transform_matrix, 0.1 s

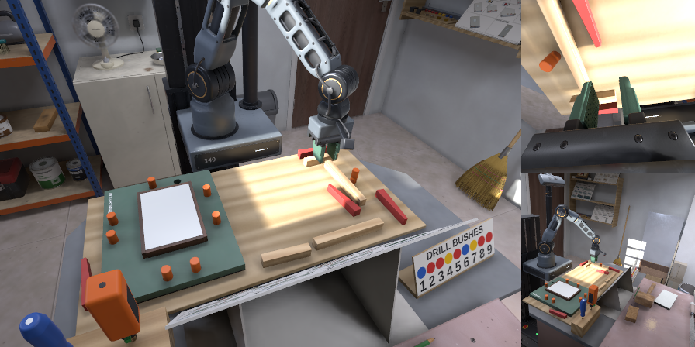R 391 219 967, 0 -1 -100, 0 -100 1, 30. Base. Camera 932 -168 1420, -72 28 -63, 35 94 1
matrix: 1.000 0.002 -0.002 0.391 0.002 -1.000 -0.007 0.219 -0.002 0.007 -1.000 0.967; gripper: 0.030
base: 0.000 0.000 0.000

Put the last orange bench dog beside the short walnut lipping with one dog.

matrix: 1.000 0.002 0.001 0.407 0.002 -1.000 0.003 0.278 0.001 -0.003 -1.000 0.956
